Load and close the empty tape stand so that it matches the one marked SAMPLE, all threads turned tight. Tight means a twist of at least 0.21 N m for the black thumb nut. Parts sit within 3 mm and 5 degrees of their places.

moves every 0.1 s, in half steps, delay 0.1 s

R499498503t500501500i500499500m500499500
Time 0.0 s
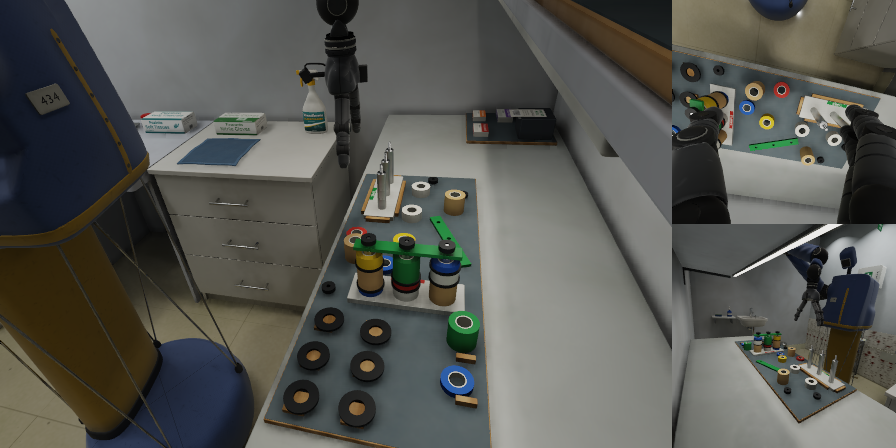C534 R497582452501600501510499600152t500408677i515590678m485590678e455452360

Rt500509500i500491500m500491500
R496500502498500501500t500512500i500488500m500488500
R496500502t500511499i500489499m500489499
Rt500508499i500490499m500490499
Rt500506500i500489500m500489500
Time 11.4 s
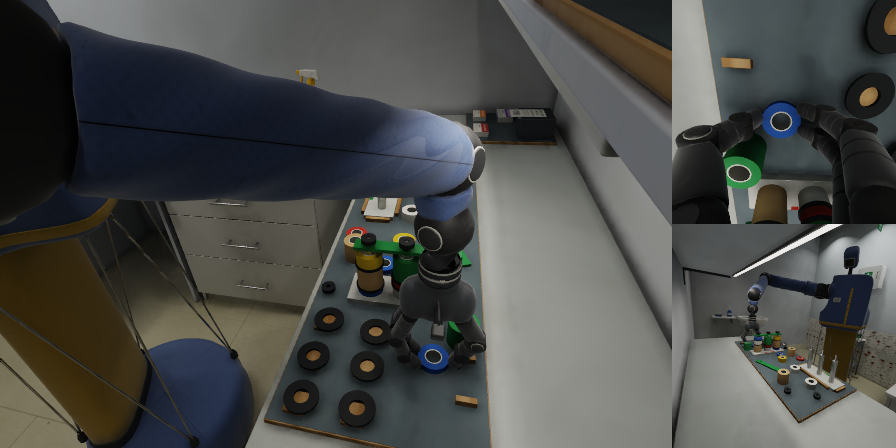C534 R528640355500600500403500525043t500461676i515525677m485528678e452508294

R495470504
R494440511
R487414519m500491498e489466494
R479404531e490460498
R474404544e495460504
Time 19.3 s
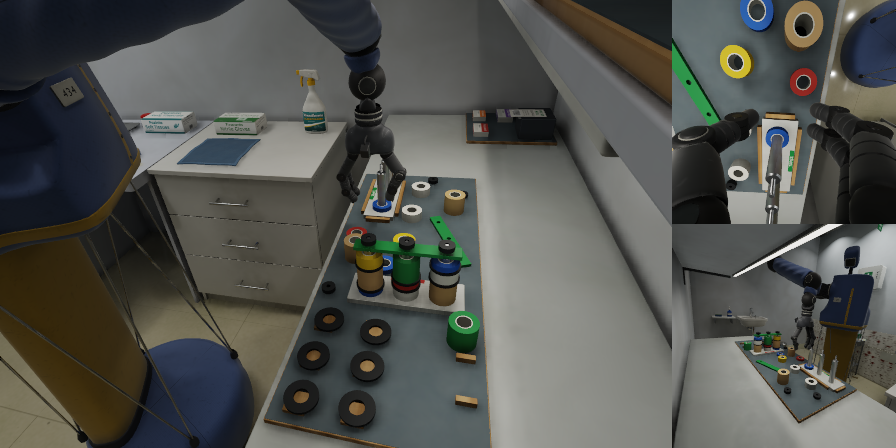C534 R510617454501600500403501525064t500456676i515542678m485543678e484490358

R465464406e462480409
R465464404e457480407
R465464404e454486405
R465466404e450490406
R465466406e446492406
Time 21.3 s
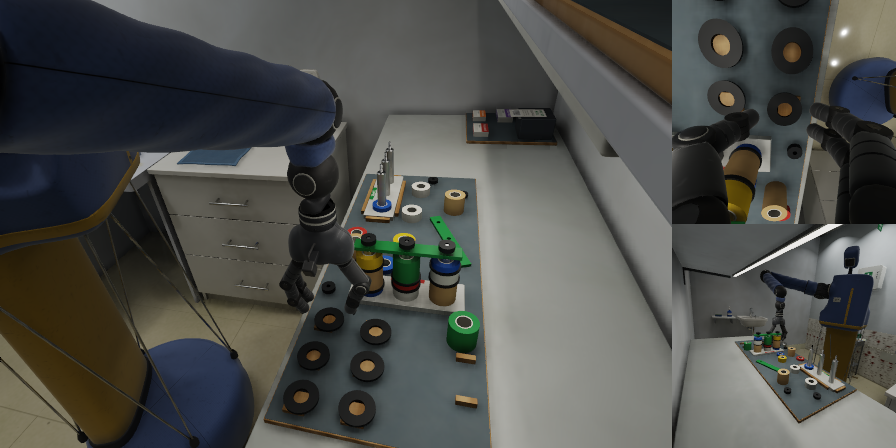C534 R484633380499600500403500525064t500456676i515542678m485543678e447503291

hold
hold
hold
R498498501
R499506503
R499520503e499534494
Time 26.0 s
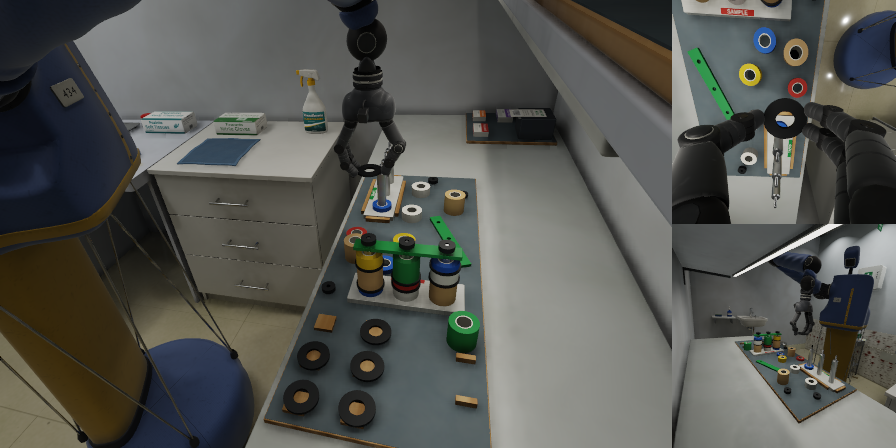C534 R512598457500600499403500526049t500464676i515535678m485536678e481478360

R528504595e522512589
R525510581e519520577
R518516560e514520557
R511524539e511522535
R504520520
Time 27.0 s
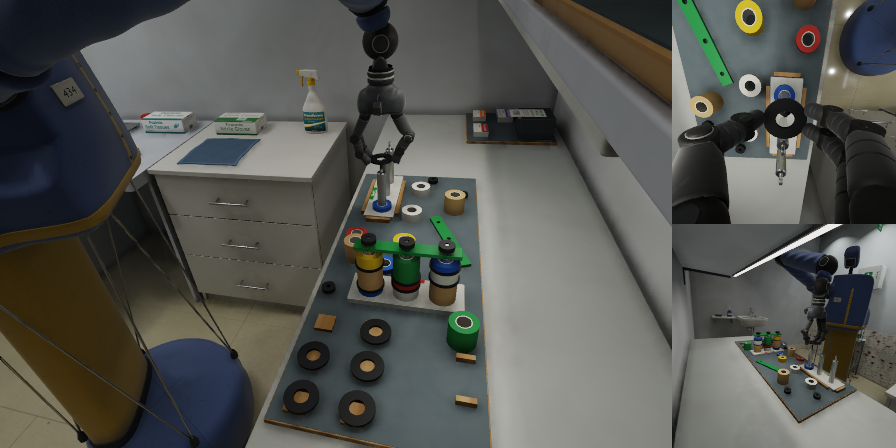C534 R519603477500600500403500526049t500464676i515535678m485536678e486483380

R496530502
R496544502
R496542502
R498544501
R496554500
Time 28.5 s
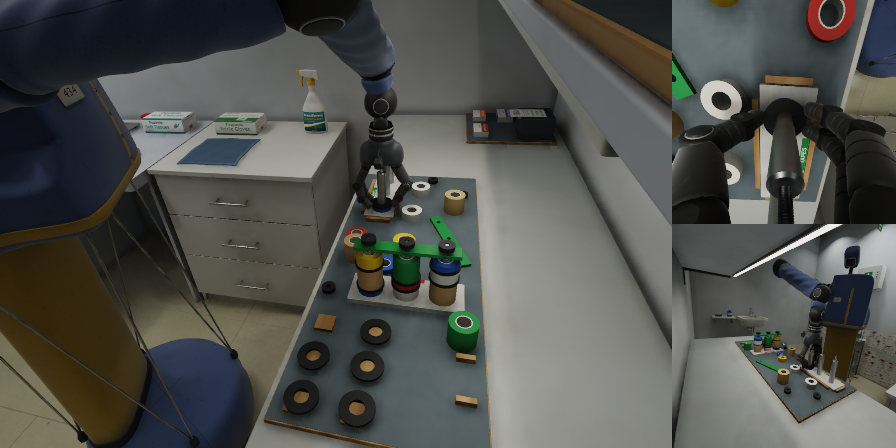C534 R518636477500600501403500525049t500463676i515534678m485536678e490503383

hold
Rt500505499i500496499m500496499
Rt500499500i500499500m500499500
Rt500498500i500502500m500502500
Rt500498500i500503500m500503500
Rt500498500i500503500m500504500
hold
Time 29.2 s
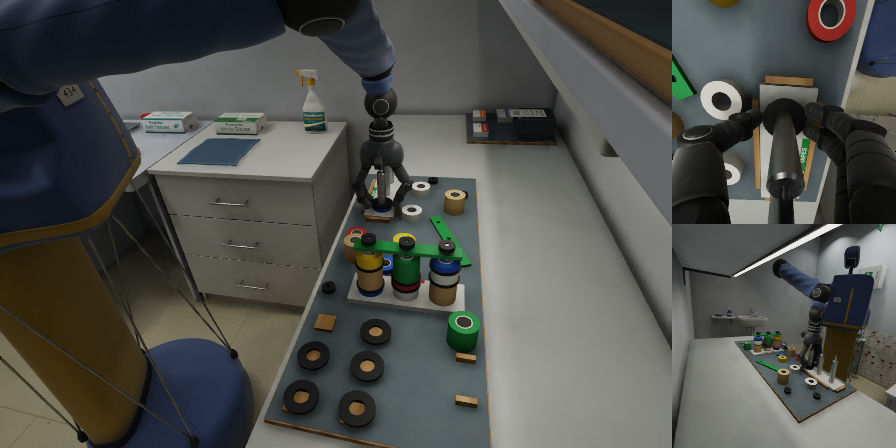C534 R518636476500600501403500525054t500461676i515537678m485538678e490503383

Ri500503500m500501500
Ri500502500
hold
R498494501
R498482501
R496462502
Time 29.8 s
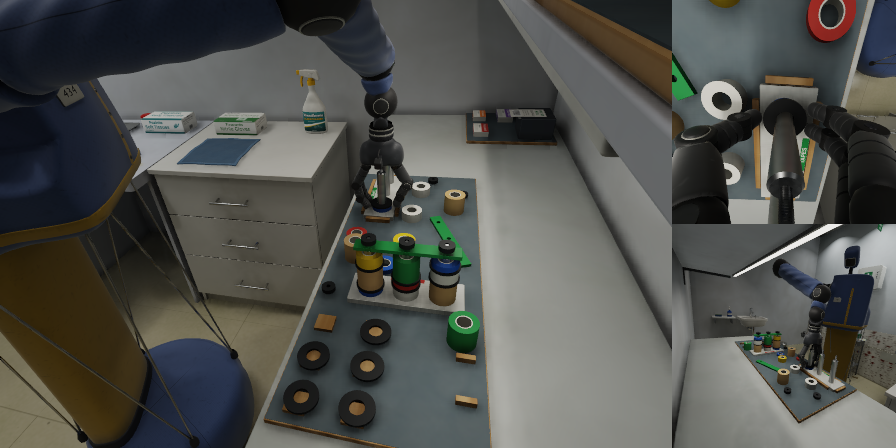C534 R518634476500600501403500525057t500459676i515539678m485539678e490503382

R496434502e493460499
R498410501e489444496
R503394501e487438495
R507388501
R524396500
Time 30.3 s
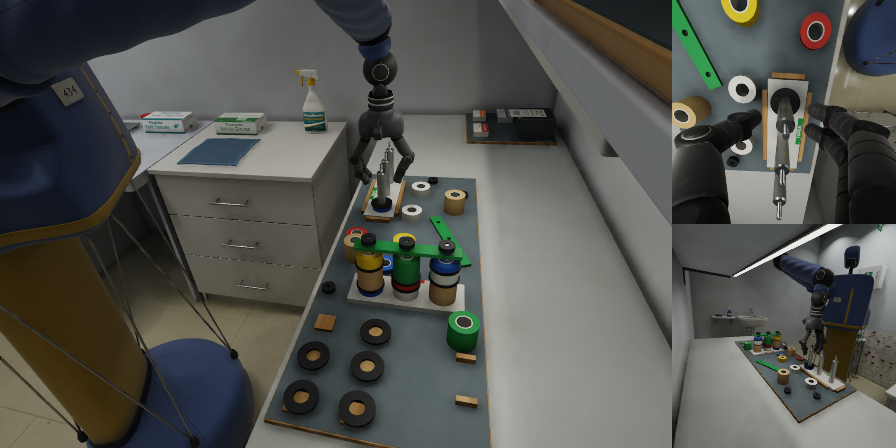C534 R519611476501600501403500525057t500459676i515539678m485539678e487487380

R551412497
R575452496498502501500
R585508495
R587552495e513540540
R582572492e514548542
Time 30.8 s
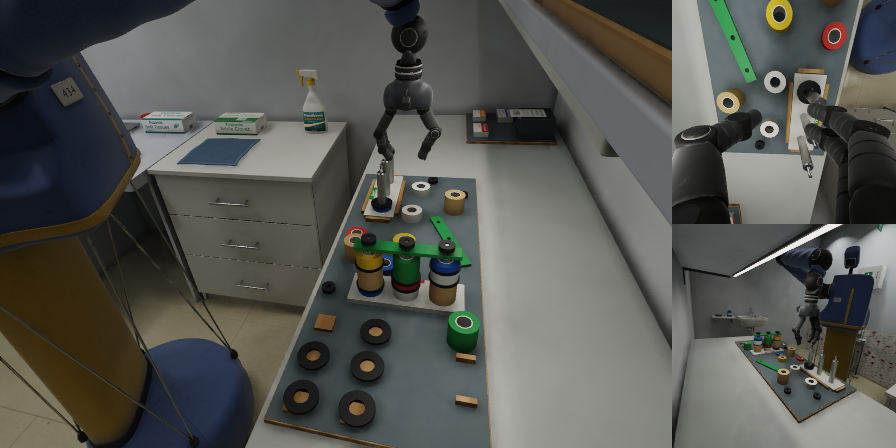C534 R538605475499600500403499526058t500459676i515539678m485539678e487486385

R576574495
R576572493
R576560493
R572540495
R561526495
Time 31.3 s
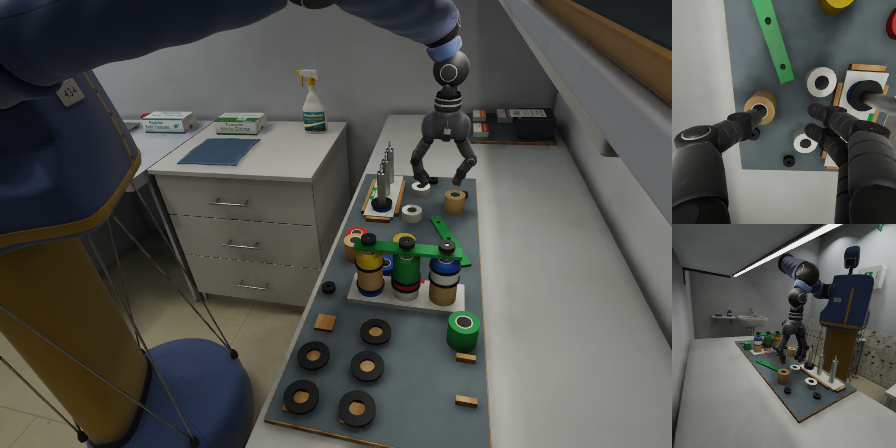C534 R560622473499600500403499526058t500459676i515539678m485539678e490499397

R543522499
R523516498
R508506499
R500498500
hold
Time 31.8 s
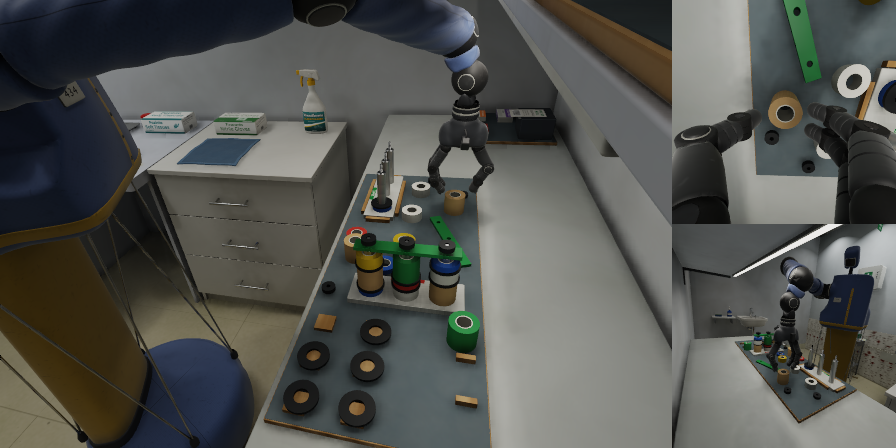C534 R567625472500600500403500526058t500459676i515539678m485539678e490503401

hold
R497518503
R498536505
R497538503
R496526502
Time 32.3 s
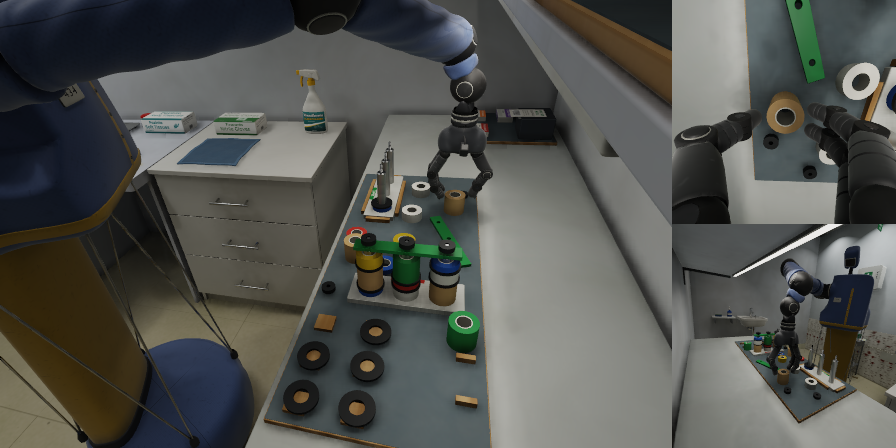C534 R567631472500600500403500526058t500459676i515539678m485539678e491507402

R496512500
R496500502
R496496502
hold
Rt500504500i500496500m500496500
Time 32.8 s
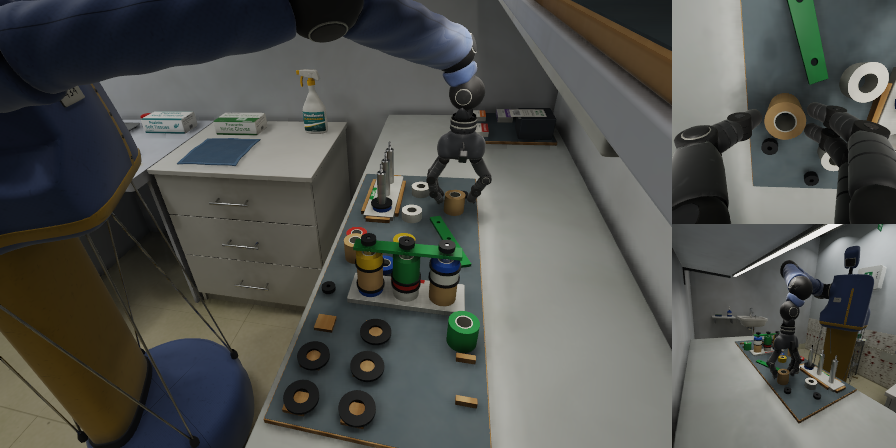C534 R566633472500600500403500526058t500459676i515539678m485539678e491508402

Rt500505500i500495500m500495500
Rt500505500i500495500m500495500
Rt500505500i500495500m500495500
Rt500505500i500495500m500495500
Rt500505500i500495500m500495500
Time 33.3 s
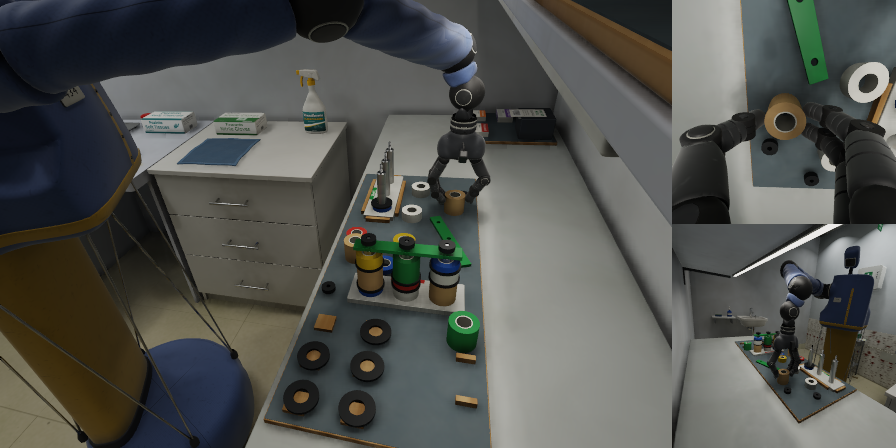C534 R566633472500600500403500526045t500466677i515533678m485533678e491508402

Rt500501500i500499500m500499500
Rt500505499i500496499m500496499
Rt500510497i500492498m500493498
Rt500513496i500490497m500491497
R496494502
R490480502t500512497i500490498m500491498
R482462504
R465446509e496464486
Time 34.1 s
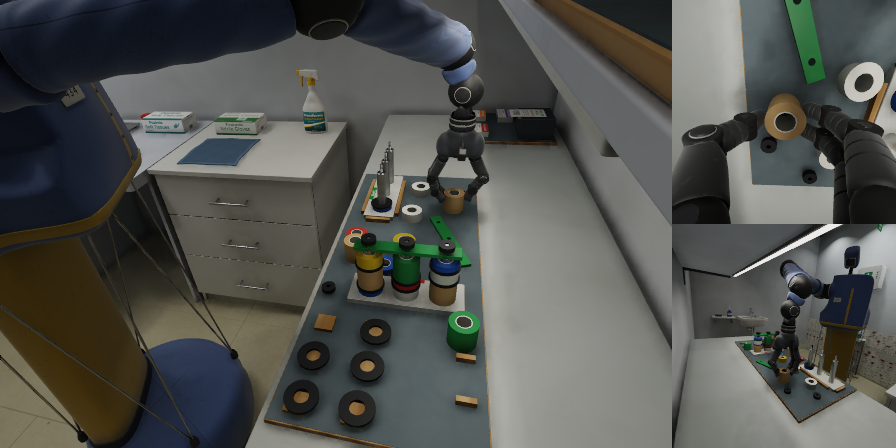C534 R565630473500600500403500526042t500467676i515532678m485532678e491505400

R447440513e495458478
R434434514e493454475
R427434517
R425430518
R425432518
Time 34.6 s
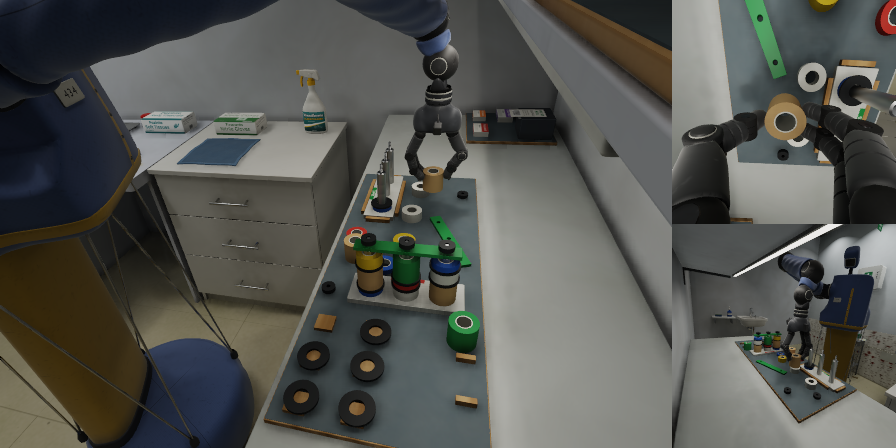C534 R550615476501600500403501526042t500467676i515532678m485532678e489494393

R425432518
R425432518
R425434513
R427440512e486456489
R435456500e483446490
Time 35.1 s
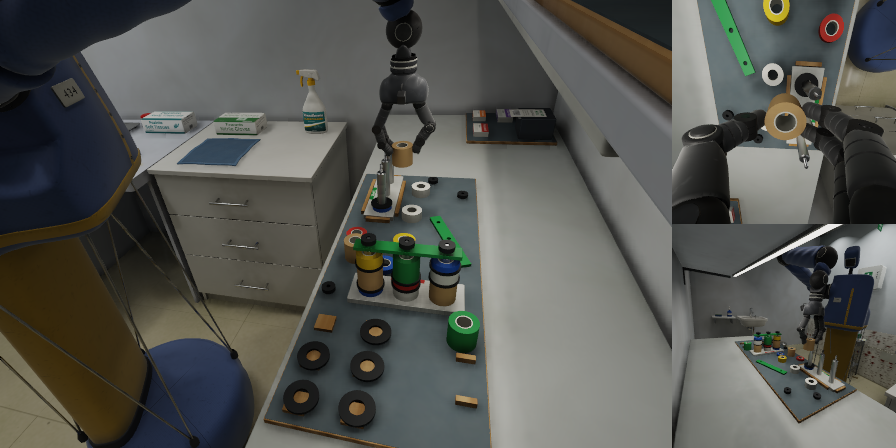C534 R528596480501600500403501526042t500467676i515532678m485532678e485479385

R441472491e483454486
R456494484e492482482
R469508485
R485508491
hold
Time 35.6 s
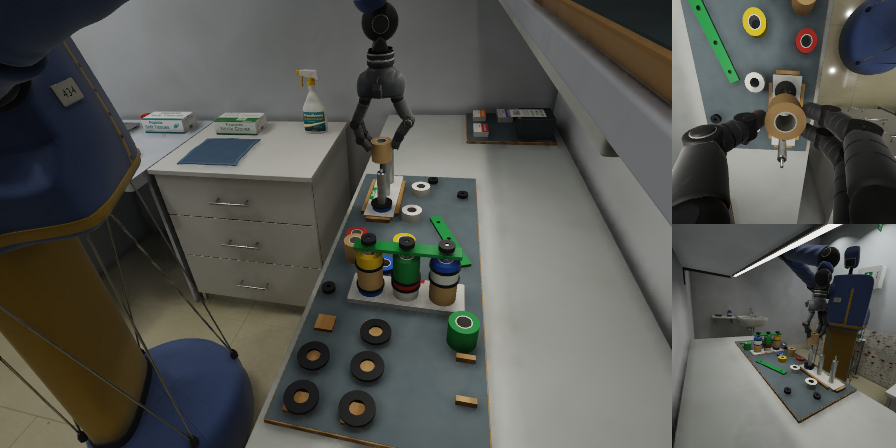C534 R518595477501600500403501526042t500467676i515532678m485532678e482473381

hold
hold
R497522503
R498546505
R497554503
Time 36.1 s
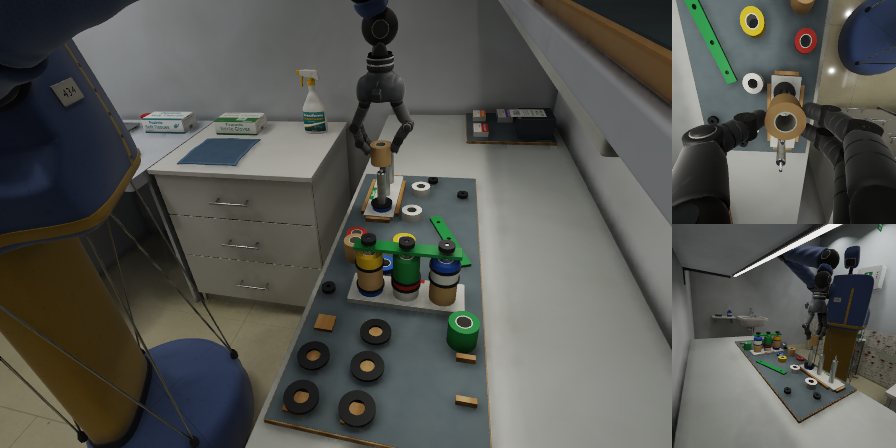C534 R518600477500600500403500526042t500467676i515532678m485532678e484477381

R499550503
R496562502
R496574500e515546513
R496572500
R496560502
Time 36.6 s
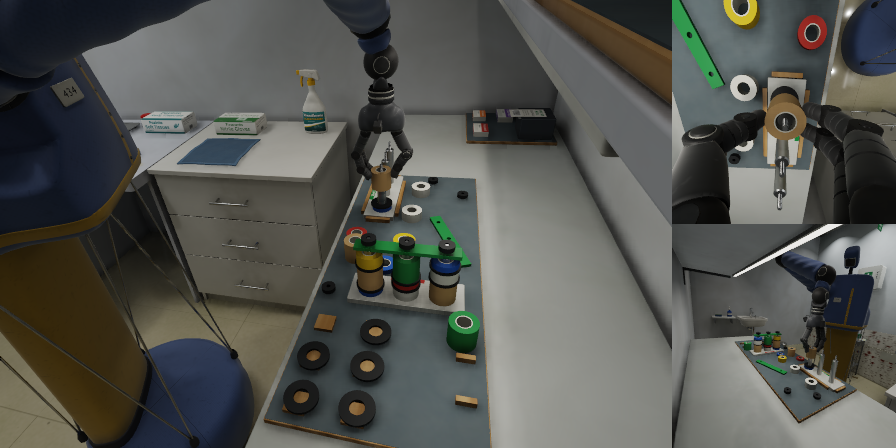C534 R518616477500600500403500526042t500467676i515532678m485532678e487485383

R498546501
R498530501
R498512501
R496502502
hold
